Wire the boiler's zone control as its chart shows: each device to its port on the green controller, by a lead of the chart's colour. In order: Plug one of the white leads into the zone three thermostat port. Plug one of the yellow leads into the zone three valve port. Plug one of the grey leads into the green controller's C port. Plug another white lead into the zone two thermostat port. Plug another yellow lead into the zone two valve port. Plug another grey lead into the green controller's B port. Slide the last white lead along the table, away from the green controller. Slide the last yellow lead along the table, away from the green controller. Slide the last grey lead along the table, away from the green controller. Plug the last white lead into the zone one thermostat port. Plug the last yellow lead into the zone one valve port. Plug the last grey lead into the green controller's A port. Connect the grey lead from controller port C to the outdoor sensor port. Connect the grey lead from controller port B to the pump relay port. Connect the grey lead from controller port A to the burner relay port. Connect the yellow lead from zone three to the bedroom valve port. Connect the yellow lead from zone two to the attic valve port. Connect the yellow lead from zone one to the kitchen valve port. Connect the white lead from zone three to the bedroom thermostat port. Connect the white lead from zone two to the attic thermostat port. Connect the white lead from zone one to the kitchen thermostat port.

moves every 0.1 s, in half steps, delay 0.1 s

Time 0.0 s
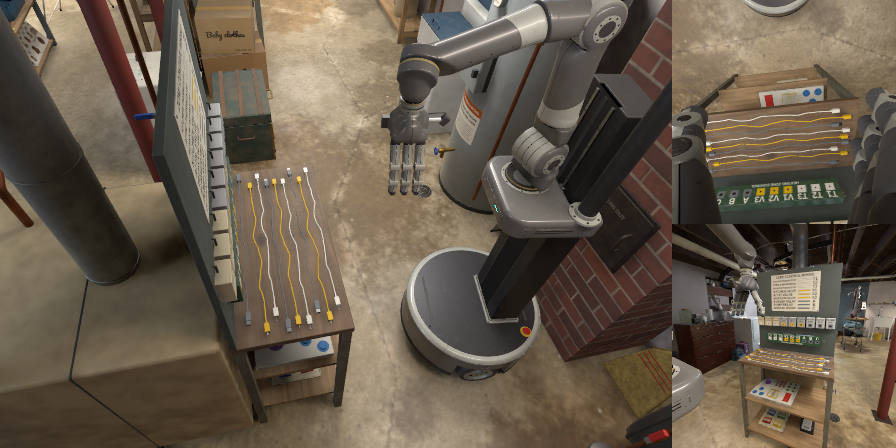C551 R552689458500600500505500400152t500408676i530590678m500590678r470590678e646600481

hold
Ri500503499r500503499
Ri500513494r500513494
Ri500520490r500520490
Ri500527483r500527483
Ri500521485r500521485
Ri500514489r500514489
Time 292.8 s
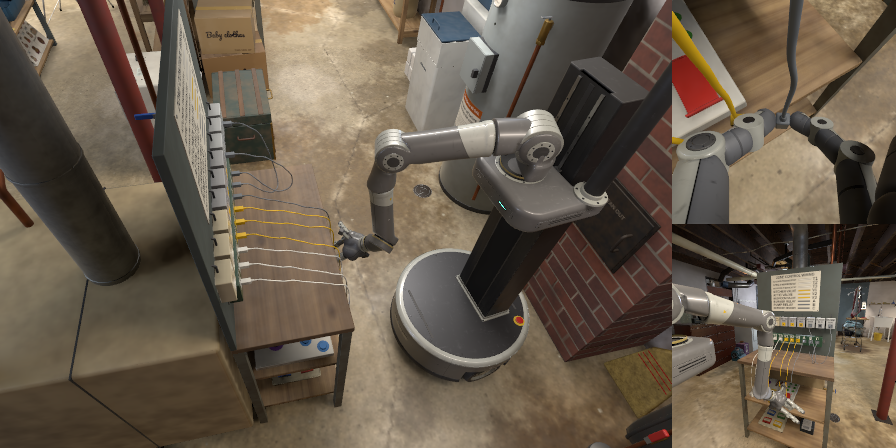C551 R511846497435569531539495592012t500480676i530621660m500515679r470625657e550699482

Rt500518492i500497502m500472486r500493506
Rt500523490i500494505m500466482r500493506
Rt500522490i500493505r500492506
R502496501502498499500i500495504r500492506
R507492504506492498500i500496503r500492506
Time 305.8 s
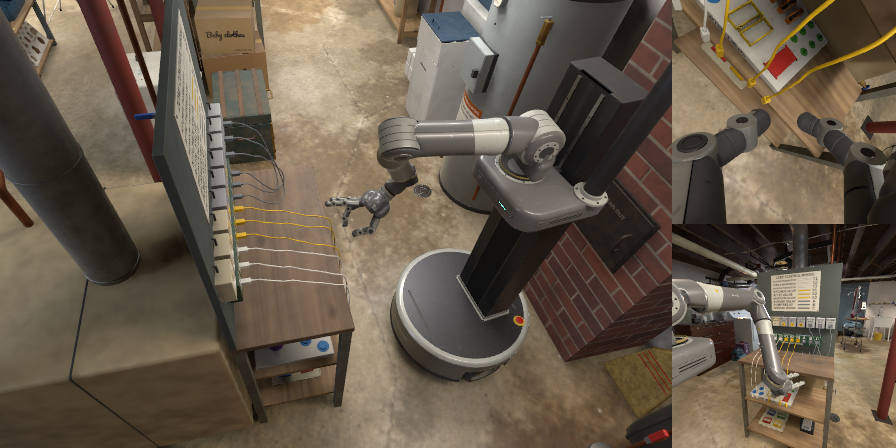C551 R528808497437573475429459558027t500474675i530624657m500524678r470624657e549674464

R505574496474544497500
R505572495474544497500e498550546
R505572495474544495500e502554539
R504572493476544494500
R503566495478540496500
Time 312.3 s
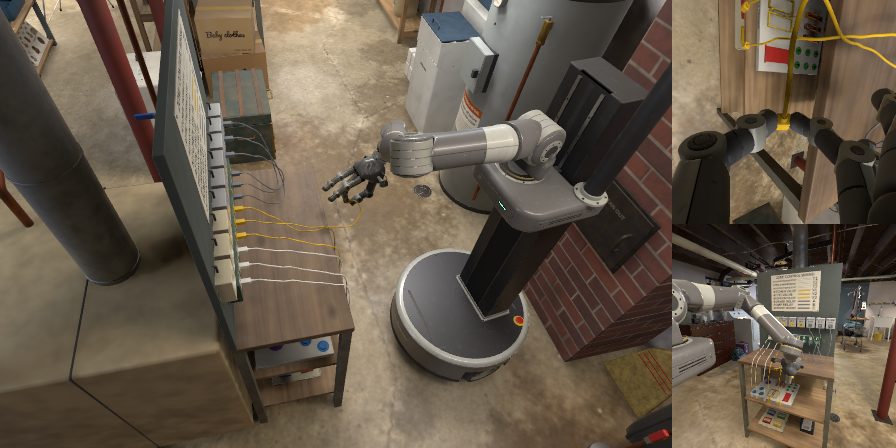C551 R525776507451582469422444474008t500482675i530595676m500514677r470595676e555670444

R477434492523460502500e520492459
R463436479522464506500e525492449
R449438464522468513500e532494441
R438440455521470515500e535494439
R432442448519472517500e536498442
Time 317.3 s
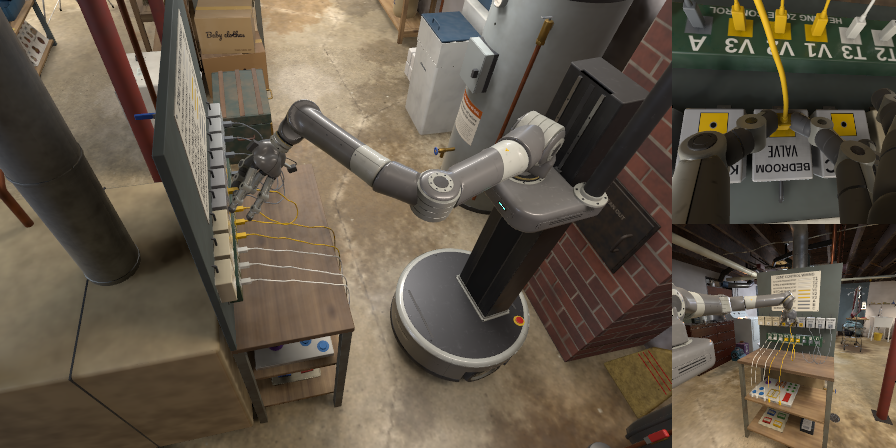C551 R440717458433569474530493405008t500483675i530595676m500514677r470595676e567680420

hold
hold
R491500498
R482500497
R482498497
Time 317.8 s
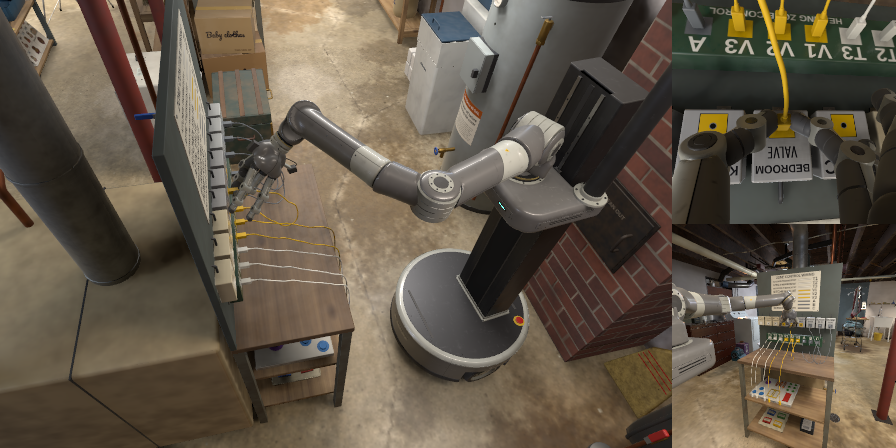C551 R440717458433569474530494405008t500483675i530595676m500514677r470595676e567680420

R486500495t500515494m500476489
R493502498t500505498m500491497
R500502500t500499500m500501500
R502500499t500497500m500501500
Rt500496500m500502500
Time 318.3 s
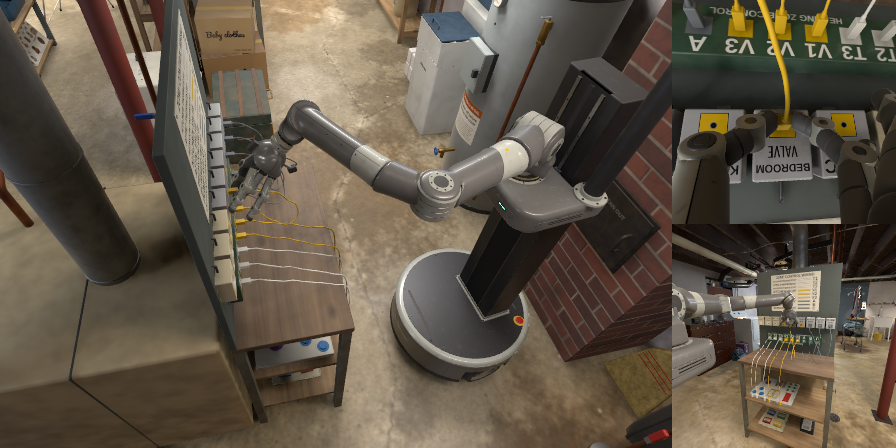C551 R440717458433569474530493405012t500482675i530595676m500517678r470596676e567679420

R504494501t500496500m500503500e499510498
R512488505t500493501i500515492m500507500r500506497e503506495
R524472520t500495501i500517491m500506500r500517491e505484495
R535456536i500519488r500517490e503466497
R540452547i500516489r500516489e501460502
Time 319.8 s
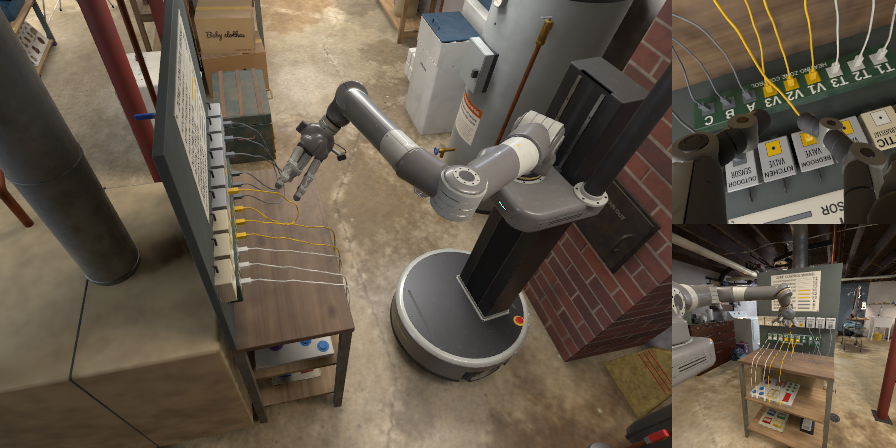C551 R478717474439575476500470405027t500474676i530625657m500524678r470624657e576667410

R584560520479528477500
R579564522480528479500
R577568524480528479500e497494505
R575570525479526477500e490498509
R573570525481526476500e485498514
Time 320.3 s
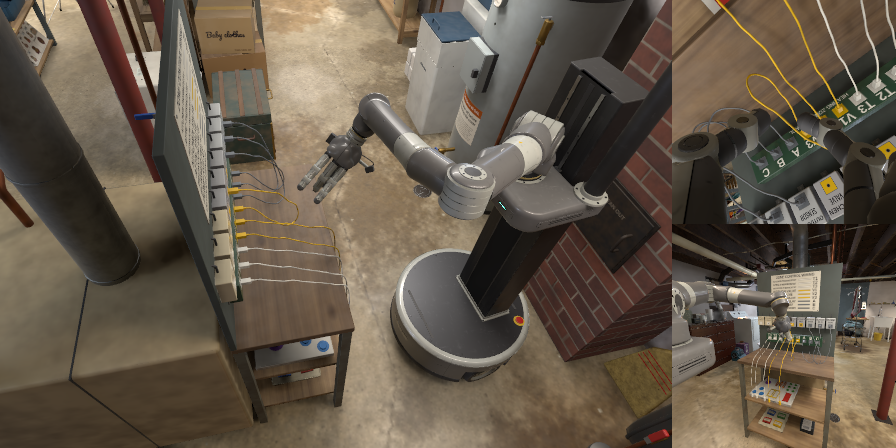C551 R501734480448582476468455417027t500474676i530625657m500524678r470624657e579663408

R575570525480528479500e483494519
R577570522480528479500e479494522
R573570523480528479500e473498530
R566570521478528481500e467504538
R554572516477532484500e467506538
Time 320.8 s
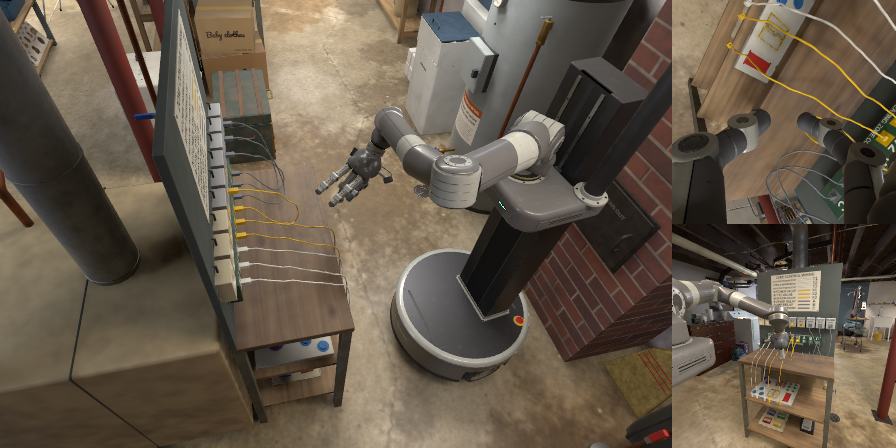C551 R522754486457586471439449440027t500474676i530625657m500524678r470624657e574662414

R538572510478536487500e470506535
R522574504477538492500e468508542
R510574499476542494500e470512541
R506574498474544495500e470514541
R505572496474544495500e470516548
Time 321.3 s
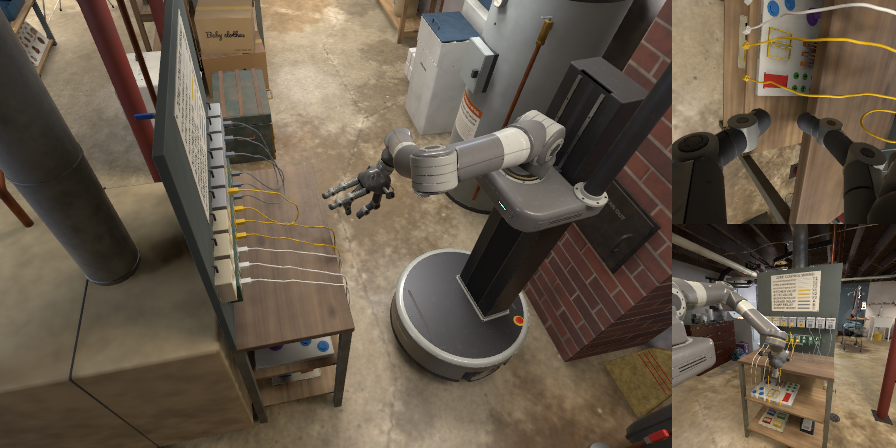C551 R529775488452582468419445480027t500474676i530625657m500524678r470624657e565664426

R505574496474544495500e471520545
R505574496476544496500e473524547
R505574496476544496500e475526544
R505572496474544497500e475530546
R505574495474544497500e478536548
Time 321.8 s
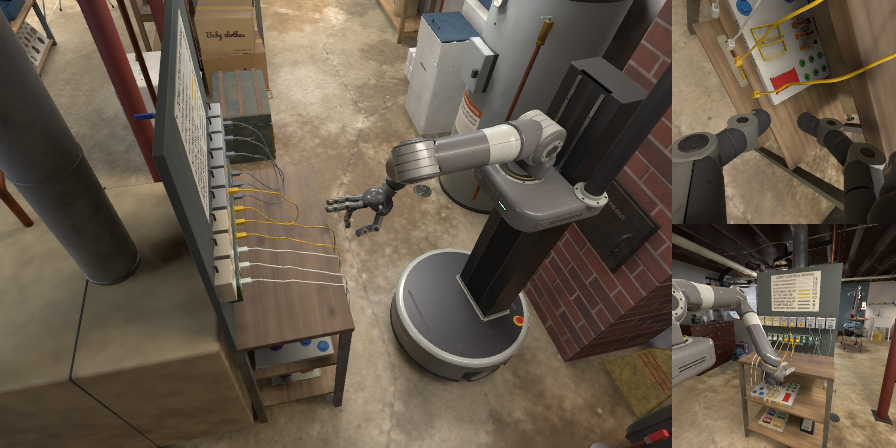C551 R530796487442576471419450530027t500474676i530625657m500524678r470624657e556670439

R505574495474544495500e480538549
R505574496474544495500e482542548
R503574497476544496500
R505574495476544496500
R505574495474544495500e492546546
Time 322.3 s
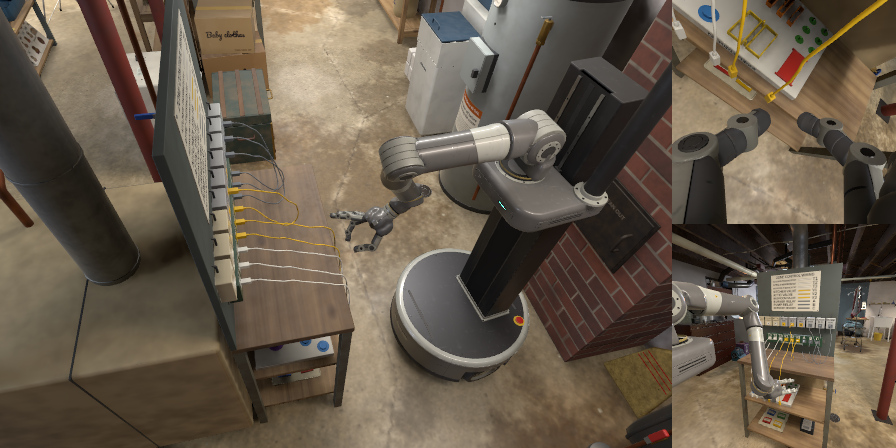C551 R531817485433572479440466573027t500474676i530625657m500524678r470624657e551682454

R505574495474544495500e497552540
R504572493476544496500e499552542
R504564493478540496500e500544539
R503554495481534497500e502538531
R501538498487524497500e503526518
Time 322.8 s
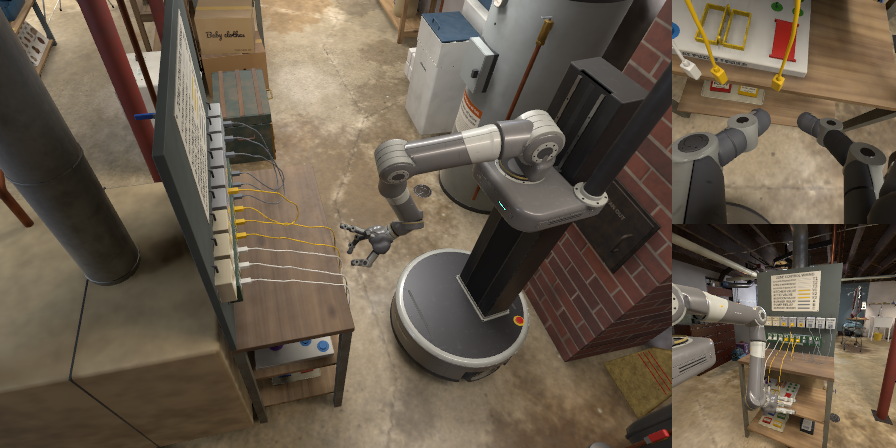C551 R531836484429570490475488596027t500474676i530625657m500524678r470624657e550695467

R502524499491514498500e503516510
Re501506504
R502502499
hold
hold
R493502496500510500500
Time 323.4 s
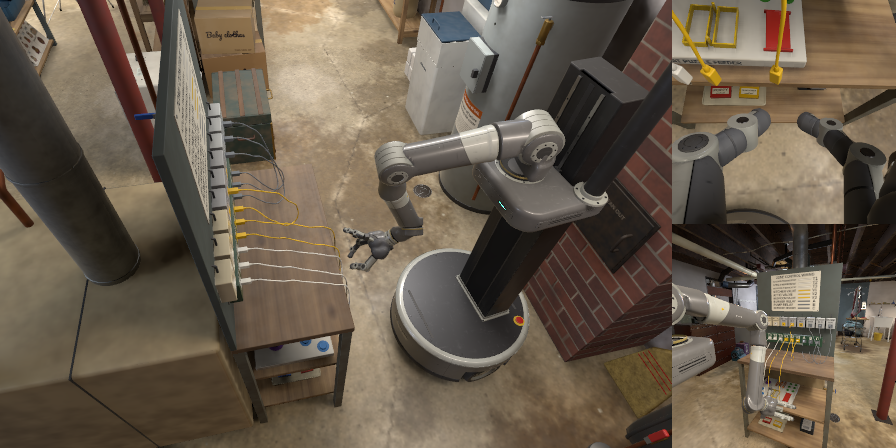C551 R532841484429570493484494599027t500474676i530625657m500524678r470624657e551700470

R483506492500520500500
R473510485500530500500
R464512481499538502500
R461512480499540502500
R461512480501540502500
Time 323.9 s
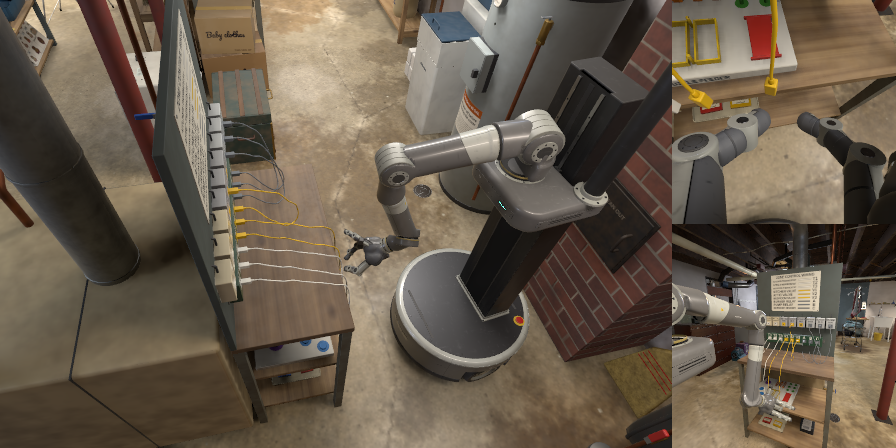C551 R526843481429570508506495600027t500474676i530625657m500524678r470624657e551699467

R464510483501528502500
R467506486500516500500e503500481
R473504493e502498485
R481502497
R489500499
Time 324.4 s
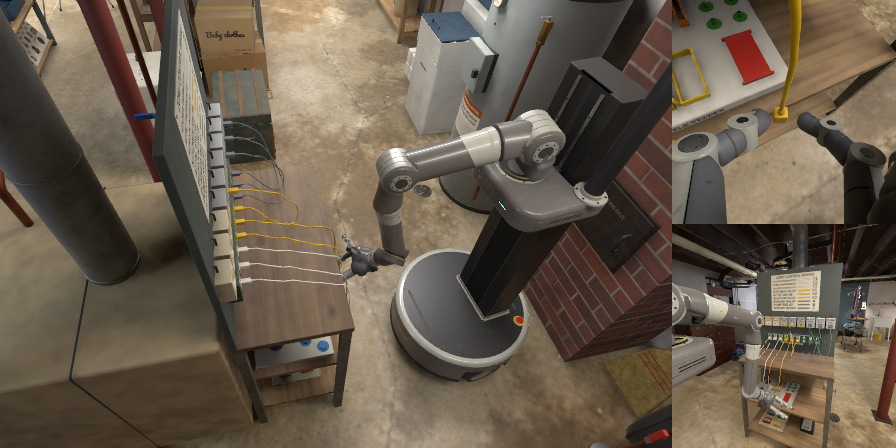C551 R516845478432569524529495596027t500474676i530625657m500524678r470624657e552700462

hold
R500500500
hold
Rt500503500m500498500
Rt500505500m500495500
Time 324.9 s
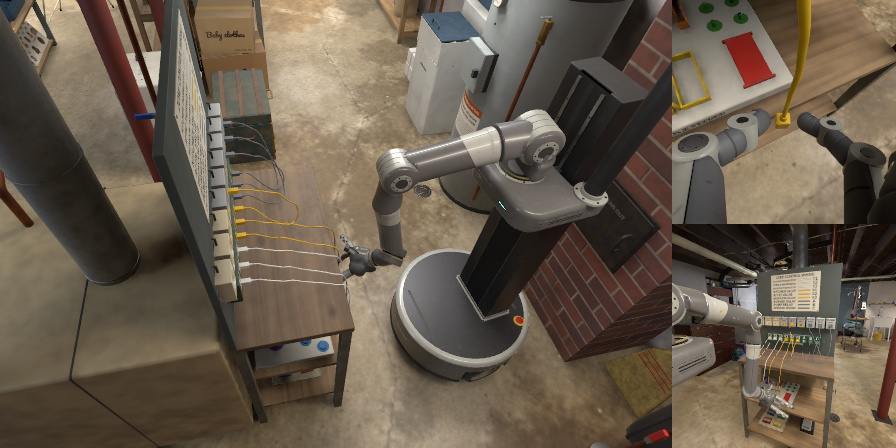C551 R515846478432569524528495596027t500474676i530625657m500524678r470624657e552700461

Rt500505500
Rt500505500m500495500
Rt500505500m500495500
Rt500505500m500495500
Rt500505500m500495500
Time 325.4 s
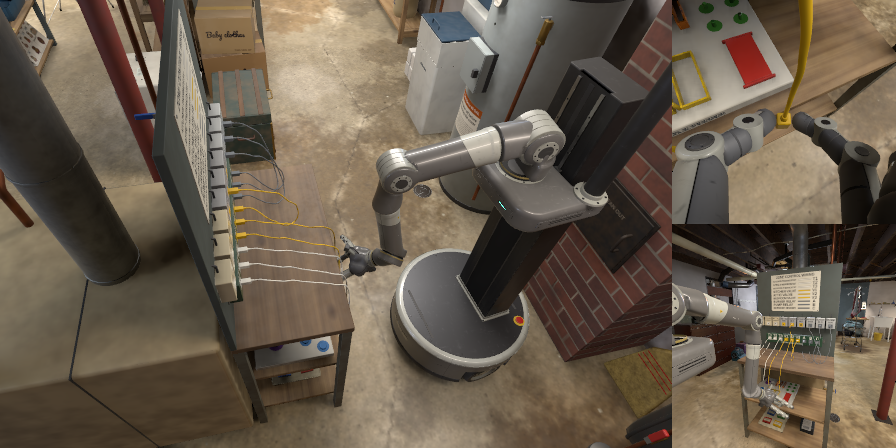C551 R515846478432569524528495596015t500480676i530625657m500518678r470624657e552700461

Rt500502499i500499501m500496498
Rt500510495i500495505m500483492r500496504
Rt500518492i500493506m500472486r500493506
Rt500521490i500493506m500469484r500493506
R504496501502496499500i500492506r500492506
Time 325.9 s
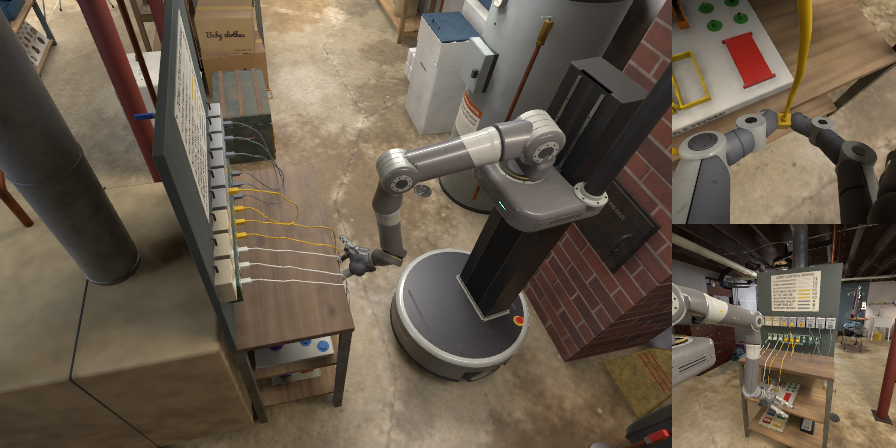C551 R515846478432569524528495596009t500483675i530621660m500515677r470621660e552700461

R510490506504490501500i500492506r500492506
R516480512508482500500i500492506r500492506
R524472518514474498500i500492505r500492505
R531464523520464499500i500492505r500492505
R538458527523458500500r500492505
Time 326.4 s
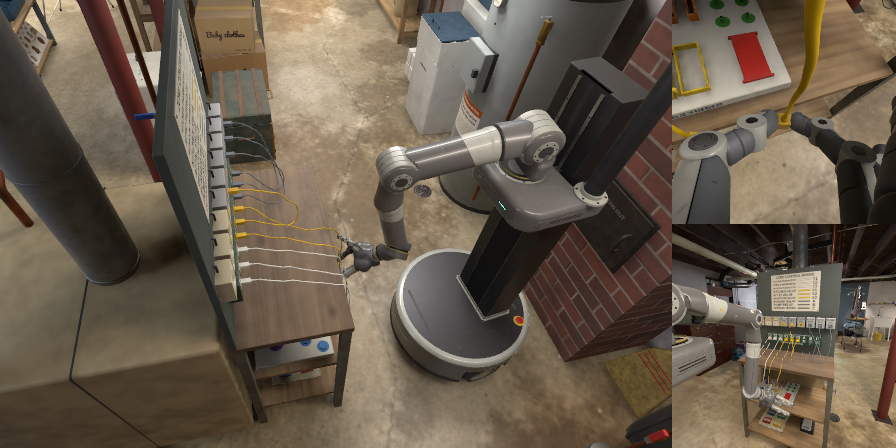C551 R519841480429568519515488598008t500483675i530609669m500515677r470609669e551697461

R539454529523456500500i500494503r500492504
R535454528522456498500
R528450526522456498500i500496502e502482483
R520446521523456500500i500496502r500496502
R511442518525456499500
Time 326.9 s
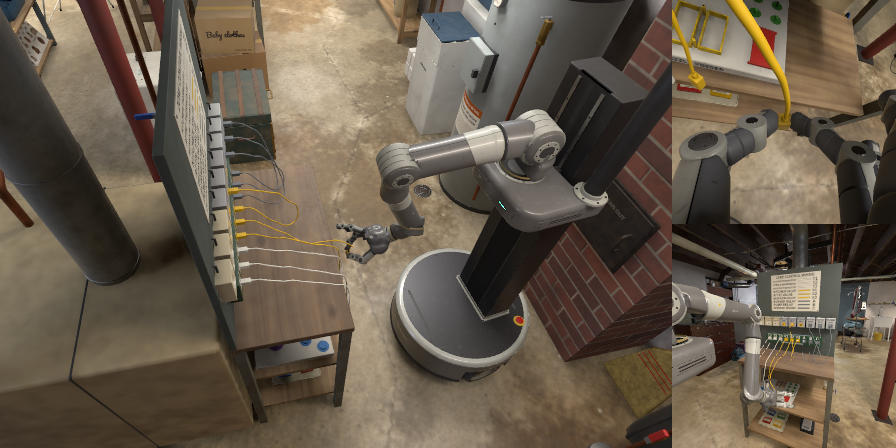C551 R528829487426567503474467591008t500483675i530600674m500515677r470598675e551691458

R502438514525456499500
R495436512523456500500i500497501r500498501e506464467
R495436512522454498500e509468464
R495434512524454497500e509468466
R495434512523456500500
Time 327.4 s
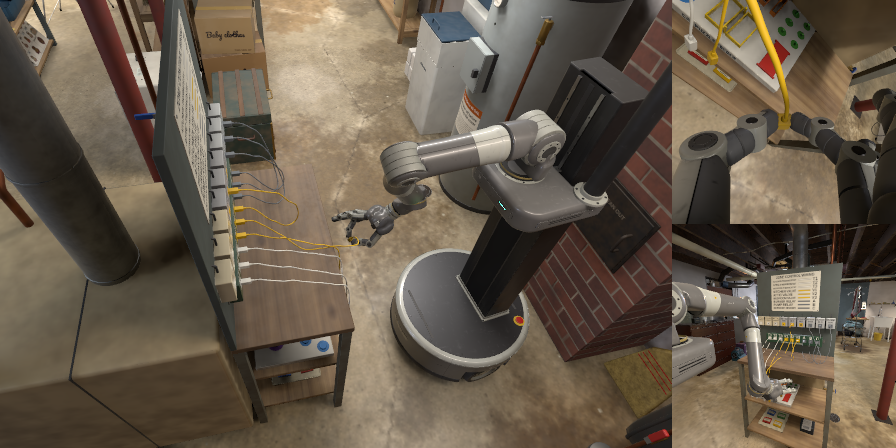C551 R530811490429570486439450561008t500483675i530595676m500515677r470595676e552682450

R494434510523456500500
R492434510523456500500e514472461
R492434510522456498500e517480458
R494434508524456497500e520482459
R494434510525456499500e518482462
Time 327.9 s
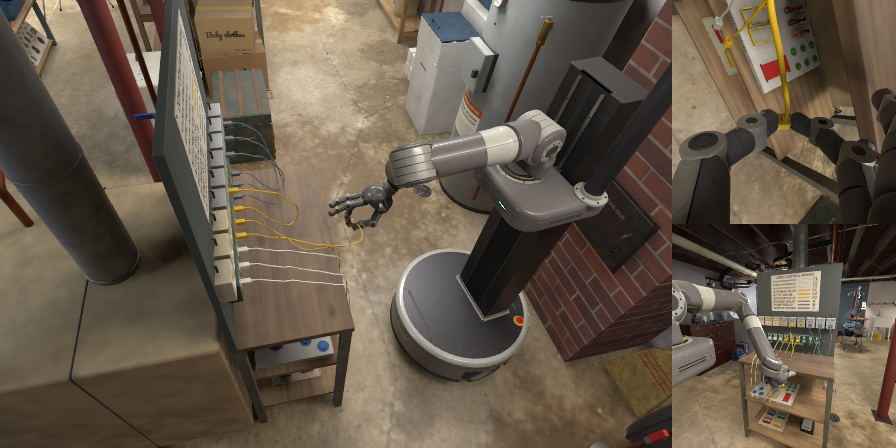C551 R528793493439575474420442517008t500483675i530595676m500515677r470595677e556674440

R494436508523456500500e516486469
R492436508522456498500e517490470
R492434508522456498500e518496468
R488434501523458500500
R481438493521462502500
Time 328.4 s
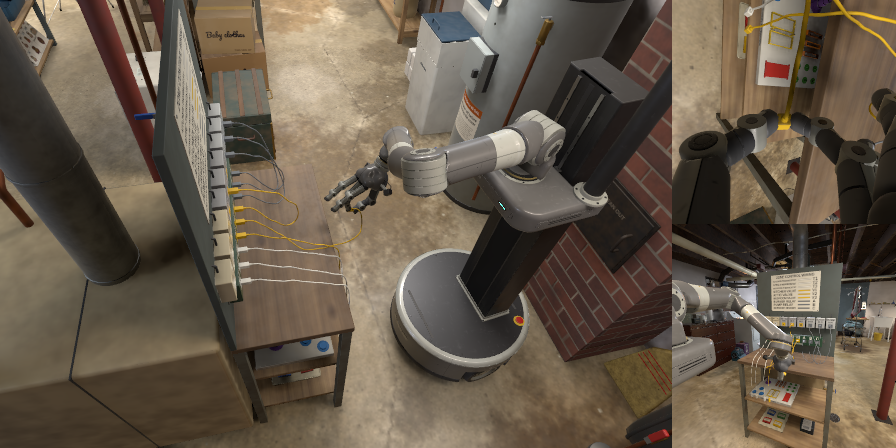C551 R527774495453583469423445469008t500483675i530595676m500515677r470595677e561671430

R467440480521466507500
R456442467522468511500e538500448
R445442453520472513500e546504440
R439444444519474517500e549504443
R436446441519474517500e549508445
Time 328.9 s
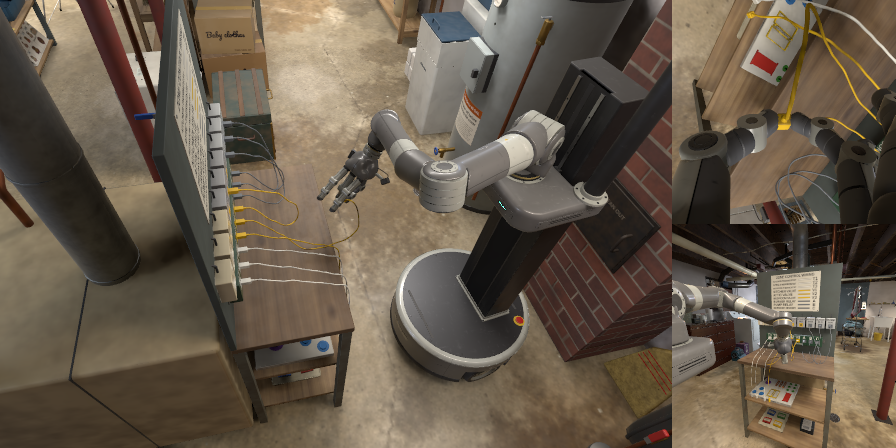C551 R517757488457586473442451435008t500483675i530595676m500515677r470595677e571669416

R436446441519476517500e547508452
R436444441518476520500e543506459
R437446443518474520500e538514465
R437444443517474518500e530516473
R437446443517476518500e525518479
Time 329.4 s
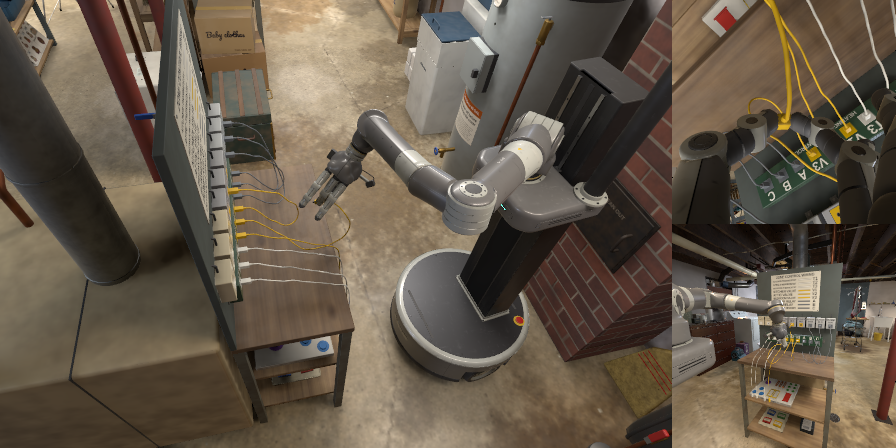C551 R499741472449583477470458415008t500483675i530595676m500515677r470595677e583672403

R435450443518476520500e522520482
R435458443520474519500e515526487
R433466446519474517500e507530494
R434478450517476518500
R433486452518476520500e497538503
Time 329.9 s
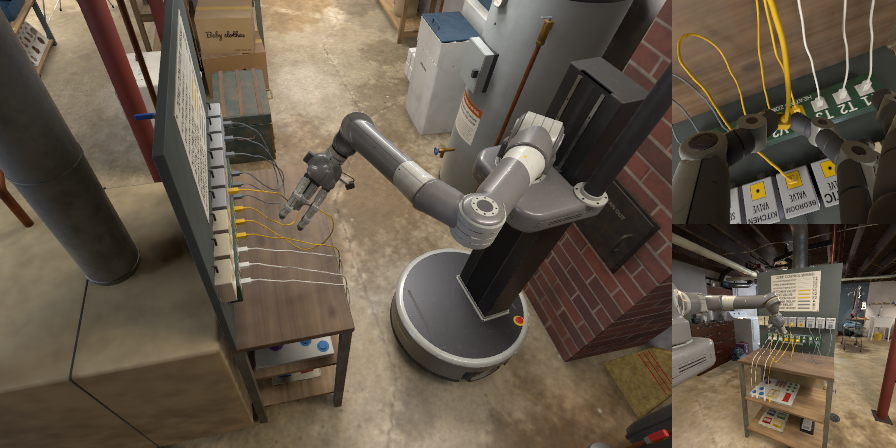C551 R480729456442578478498472404008t500483675i530595676m500515677r470595677e588678399

R433492452518476520500e495548505
R436494457515478519500e492540508
R444496464513480515500e489530511
R462498475510486512500
R477498486507492509500
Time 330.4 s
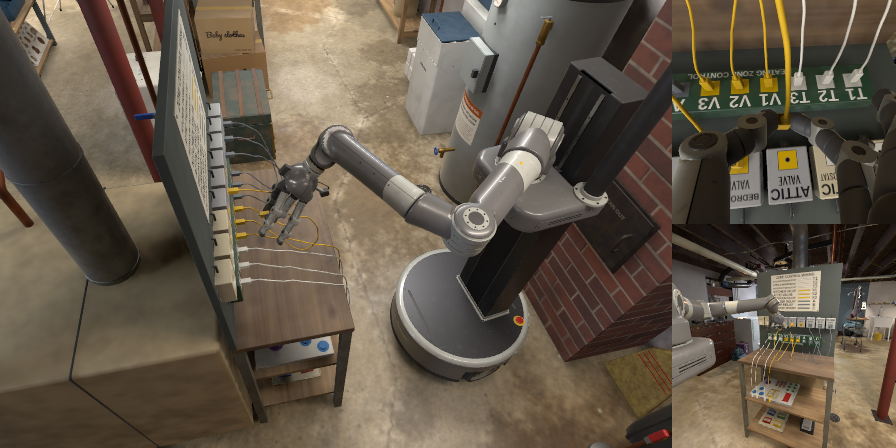C551 R462726444435573477523490403008t500483675i530595676m500515677r470595677e586688401

R490498494504496505500
R496498499
hold
hold
R496494501
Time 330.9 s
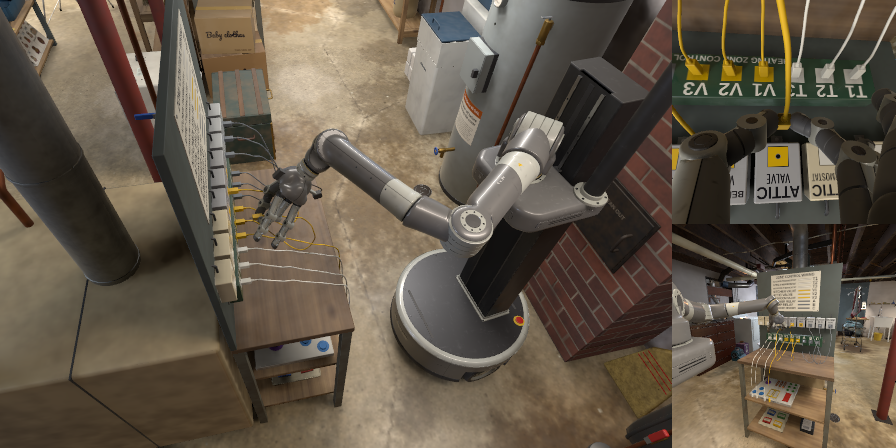C551 R459726442433571477527494404008t500483675i530595676m500515677r470595677e585690402

R489486499498498501500
R479476498499498502500
R470468498499498502500
R466468497499498502500e476488519
R468474496499498502500
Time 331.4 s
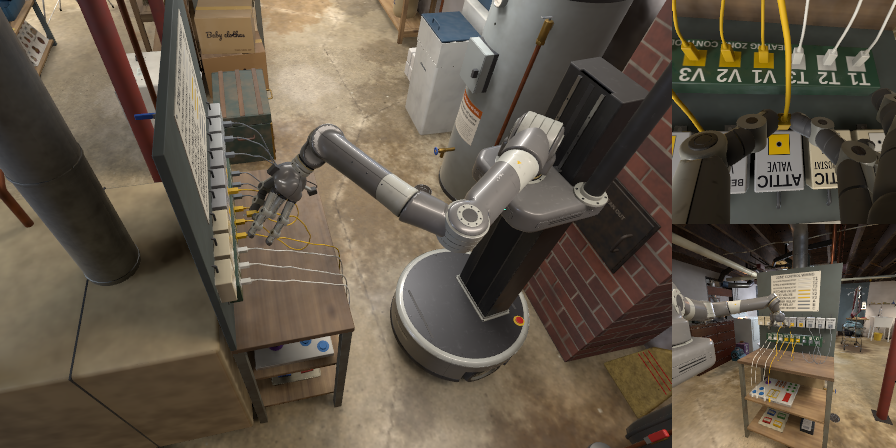C551 R454721441433570475529493404008t500483675i530595676m500515677r470595677e582687404

R476486496
R484492496501500502500
R493498498
hold
hold
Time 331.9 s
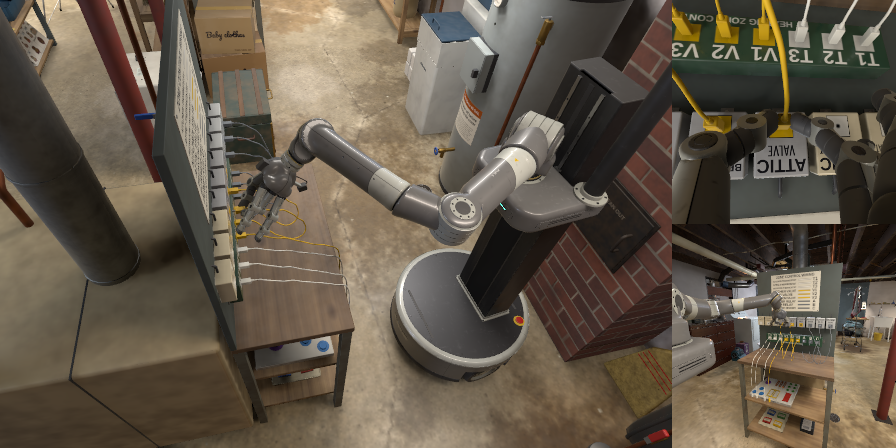C551 R448717440432569474529494405008t500483675i530595676m500515677r470595677e579685407

R500500500
hold
R498500499
R496500499
R491500498
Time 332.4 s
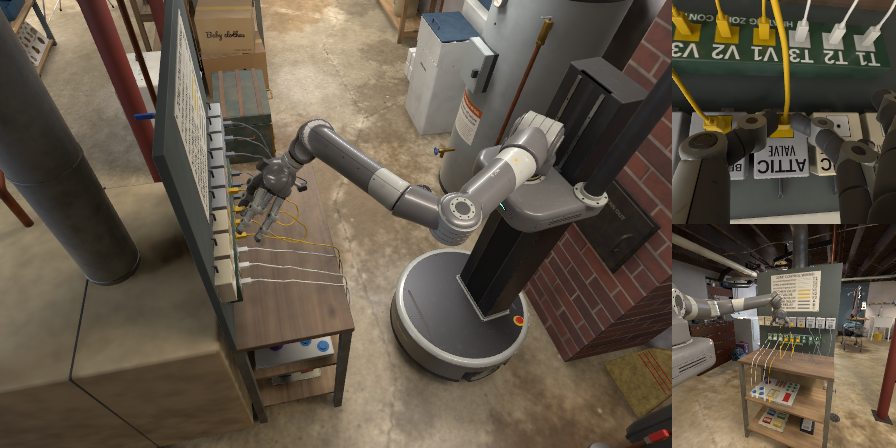C551 R448717440432569474529494405008t500483675i530595676m500515677r470595677e579686407

R487500497
R484500496
R482498495
R478500494
R478502494
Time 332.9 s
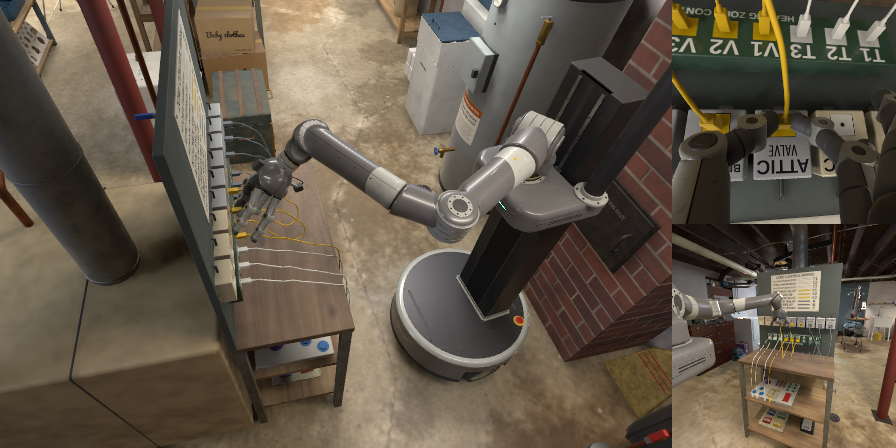C551 R445717440432569475529494405008t500484675i530595676m500515677r470595677e577685409

R482502495
hold
hold
R496500499e502512499
R504500501e509512493
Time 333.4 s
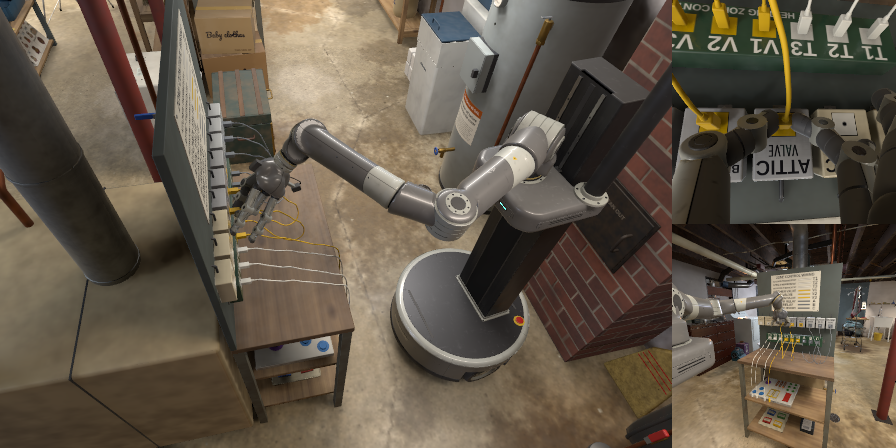C551 R444717439432569474530494405008t500484675i530595676m500515677r470595676e576685410

R506500500e507504494
R504500501e503500497
hold
hold
R493500498
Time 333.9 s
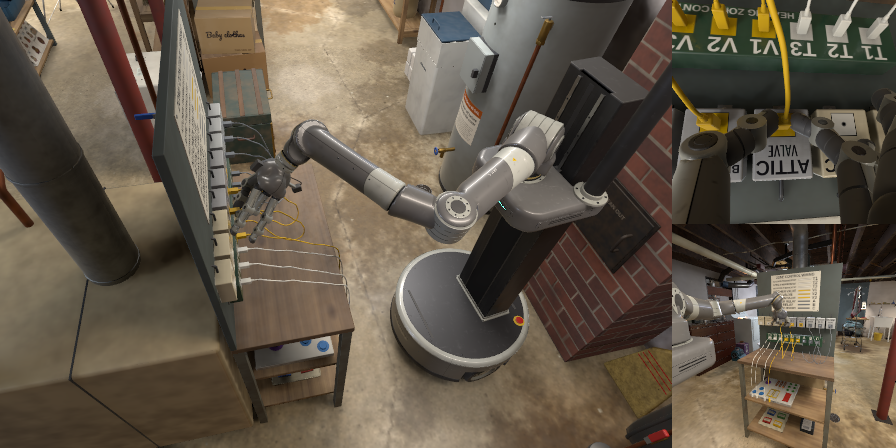C551 R445717439432568474529494405008t500484675i530595676m500515677r470595677e577686409

R484500496
R482500497
R486500495t500515494m500476489
R493500498t500505498m500491497
R500500500t500499500m500500501
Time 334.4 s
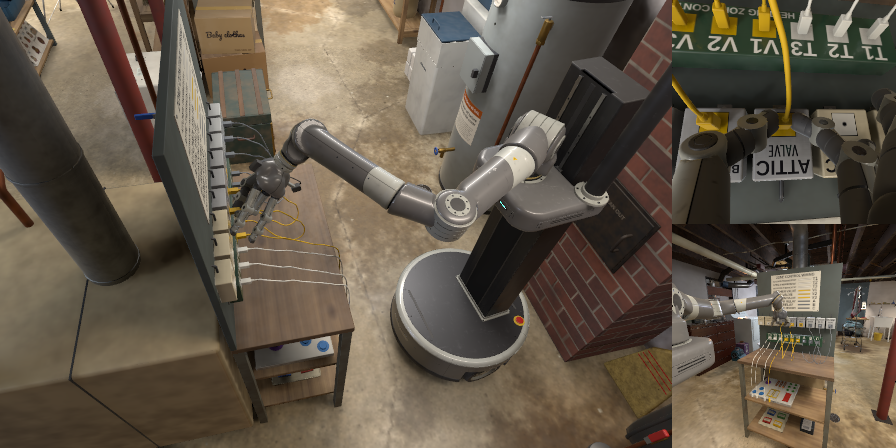C551 R444717439432569474530494405009t500484675i530595676m500516677r470595676e576686410

R502500499t500497500m500501500
R500500500500500500500t500497500m500502500
R504494501t500496500m500503499
R512486507t500493501i500514492m500506500r500512493
R526470520i500520489r500521488
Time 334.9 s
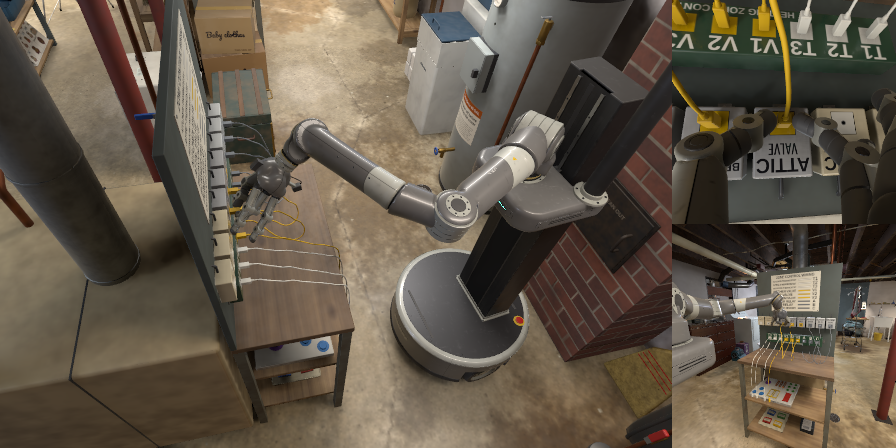C551 R445716439432569474530494405017t500479675i530595676m500519677r470595676e577685409

R537456535i500520488r500520487e508476492
R539452545i500516489r500516489
R538458546i500510492r500511491
R532474533497502497500i500507494
R530498517496506495500r500504497
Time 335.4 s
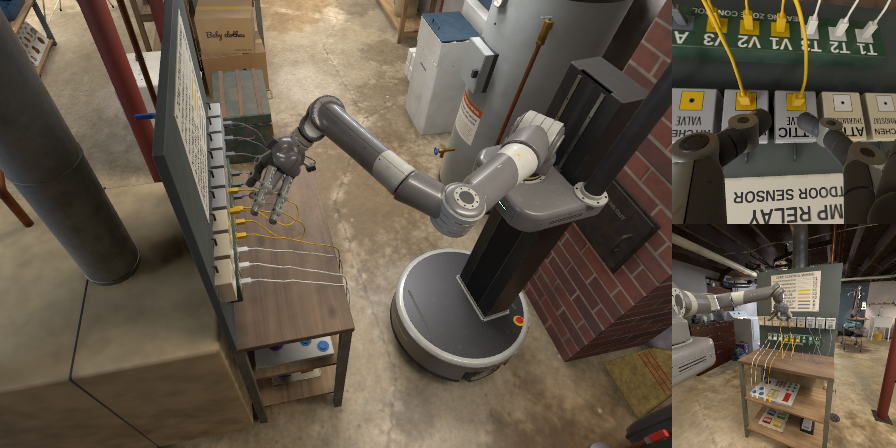C551 R455705450432568474530493405026t500475676i530622660m500524678r470622660e578678407

R542516509493512489500i500504497r500502498e520498482
R563528510486518485500e532494473
R580534513483524484500i500502498e539486468
R589540515480526481500e543480467
R591544514480528479500e540480472
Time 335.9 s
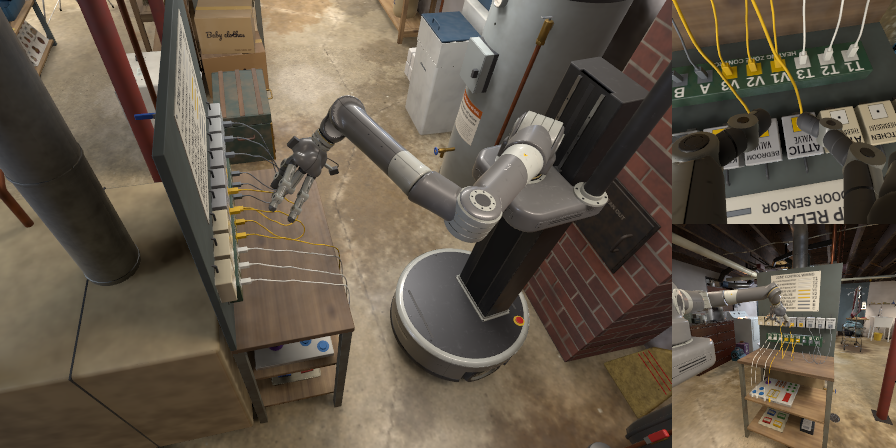C551 R472711453435573476512479403026t500474676i530625657m500524678r470624657e585674402

R592550516479528477500e537484475
R588552517480528479500e529482484
R584558520480528479500e523482487
R581566521479528477500e513488494
R577570522479526477500
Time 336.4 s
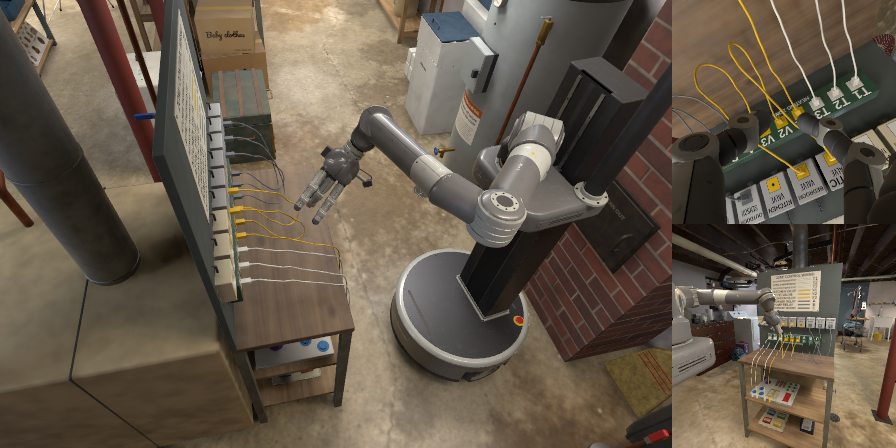C551 R497726458444579477480460410026t500474676i530625657m500524678r470624657e595670395

R575570523480526479500
R575570523480528479500e497488503
R577570522480528479500e491490507
R575570523480526479500e482490511
R572570522480526479500e472490520
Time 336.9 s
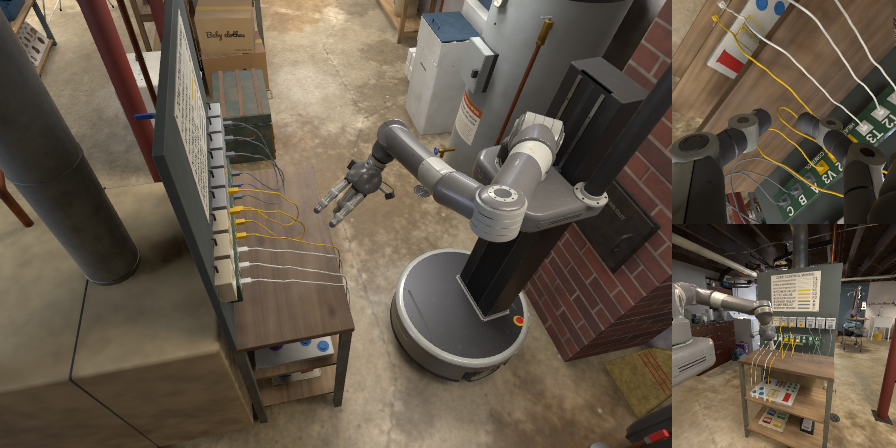C551 R518746464453584474450450429026t500474676i530625657m500524678r470624657e595666396

R565570519480528479500e469492523
R552570515477532484500e465496524
R538570510476536488500e462500527
R524572504475540490500e460500530
R512576499475542492500e461504532
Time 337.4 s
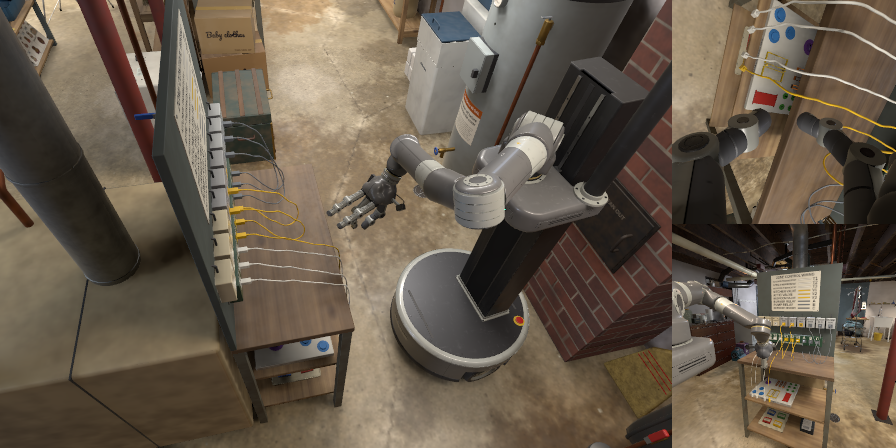C551 R533766468456584468425446462026t500474676i530625657m500524678r470624657e586664402

R506574498476544494500e462510533
R504574499474544497500e460518534
R503574497474544497500e459520538
R505574496476544494500e463520537
R505572496476544494500e465528539
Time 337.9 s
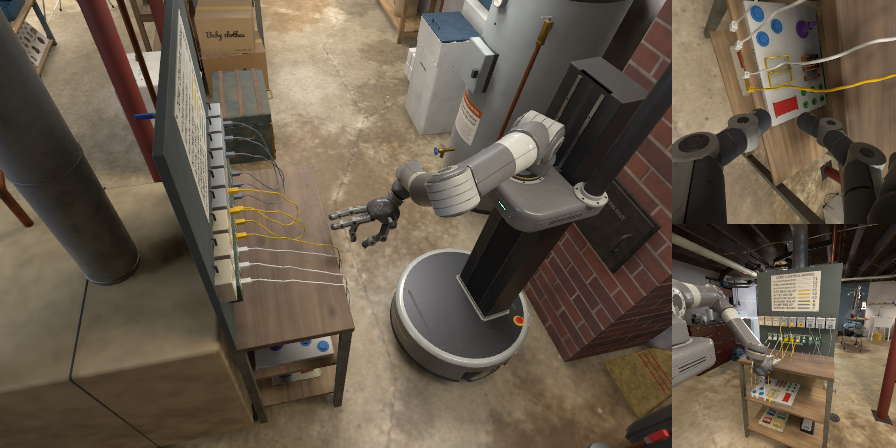C551 R534788467446578469416446511026t500474676i530625657m500524678r470624657e574668413

R505574496474544497500e463532539
R505574495474544497500e464534543
R505574495474544497500e469540540
R505574496474544495500e471542539
R505574495474544495500
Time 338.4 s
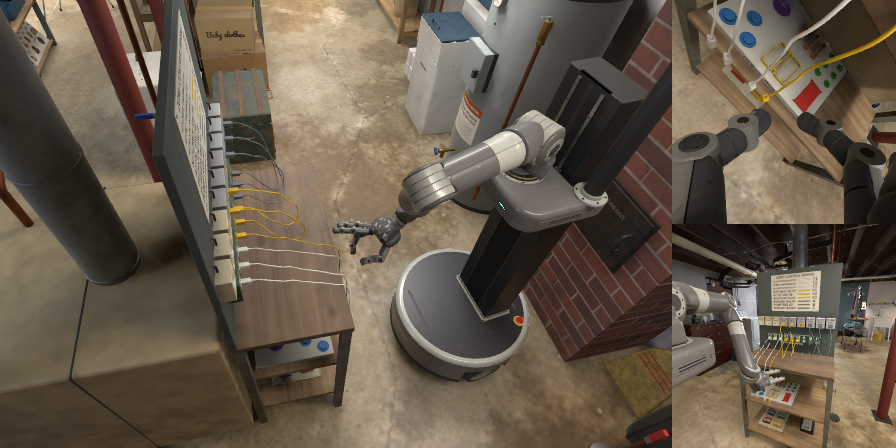C551 R535809465436573475430458558026t500474676i530625657m500524678r470624657e564678425

R505574495476544496500
R505572495476544496500e483548538
R505572495474544495500e487550537
R503572495474542495500e488548539
R503566495478540496500
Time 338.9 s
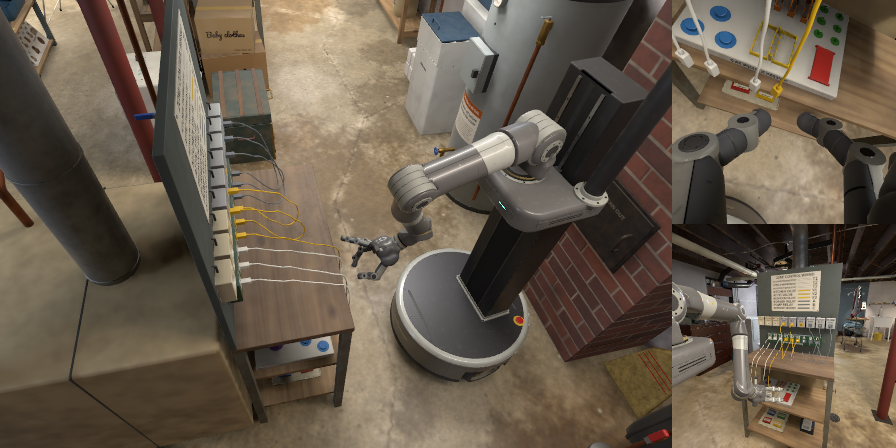C551 R536829464430570486462480590026t500474676i530625657m500524678r470624657e558691437

R503556495481534497500
R503538495487522497500
R501522498493512498500
R500510500496506499500
hold
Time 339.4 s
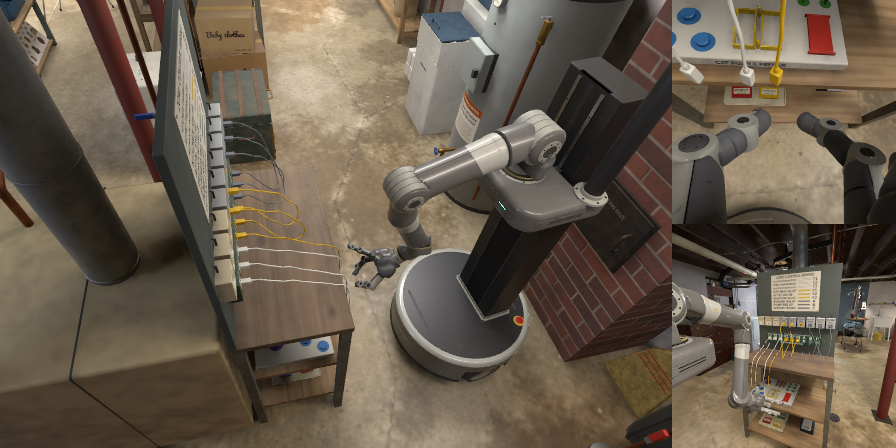C551 R536841463429570493484494599026t500474676i530625657m500524678r470624657e556700445

hold
hold
R493502496500510500500
R483506490500524500500e504492484
R473508485501534502500e506490478
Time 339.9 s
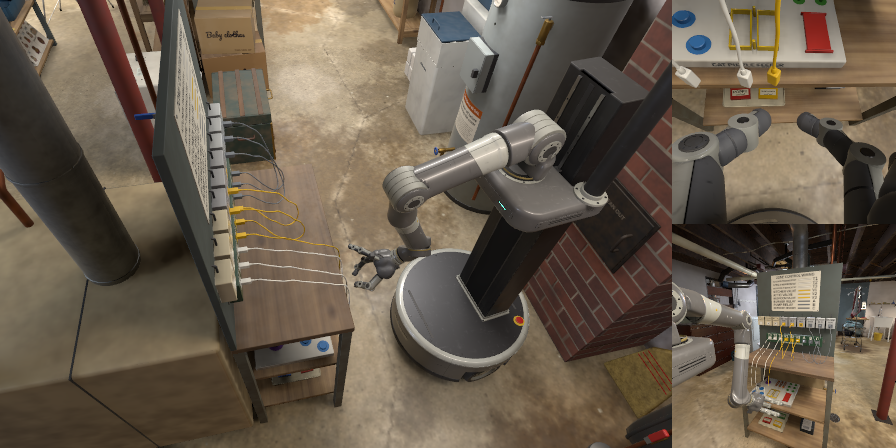C551 R535841463429570497490494599026t500474676i530625657m500524678r470624657e556700445

R468510482499542502500e507494479
R466510480499546502500
R465510479501546502500
R464508481501534502500
R465508487500522500500
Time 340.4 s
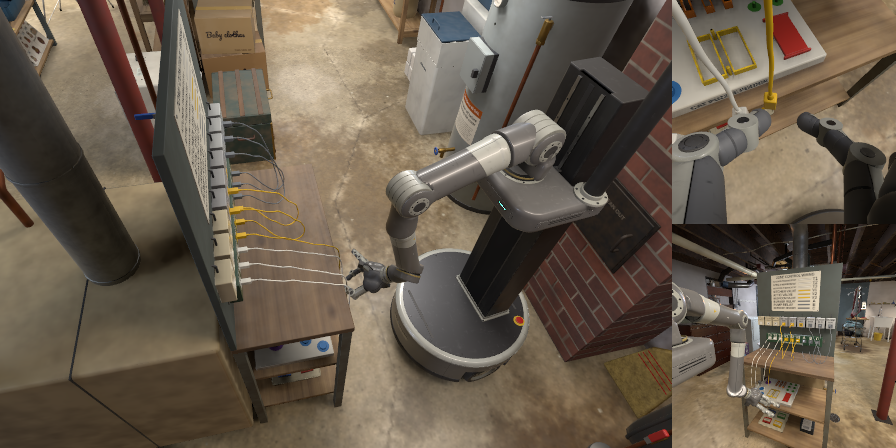C551 R526844458432569524529496595026t500474676i530625657m500524678r470624657e558699440

R471506491
R478502496500502500500
R487500499
hold
hold
